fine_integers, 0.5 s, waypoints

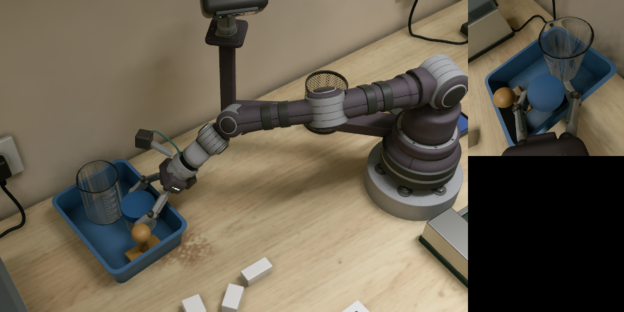R 180 -460 52, 30 -64 -70, -90 -43 0, 57. Camera 813 -163 951, -65 -13 -75, -19 98 -1
17966,-46019,5165,21736,-13746,9044,5740

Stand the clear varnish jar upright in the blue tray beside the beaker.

17982,-46030,4887,21738,-13748,9041,6754
